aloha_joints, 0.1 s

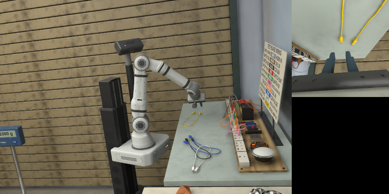R joints -32 3 127 58 51 65, 334 344 905, -16 68 -72, -96 -28 -5, 26. Torso joints 307. Base. Camera 1146 -1566 1534, -53 81 -25, 85 51 -12
[-0.556, 0.052, 2.219, 1.021, 0.890, 1.138, 0.23, 0.307, 0.000, 0.000, 0.000]

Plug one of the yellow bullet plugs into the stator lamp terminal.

[-0.535, 0.089, 2.277, 1.108, 0.865, 1.064, 0.23, 0.307, 0.000, 0.000, 0.000]
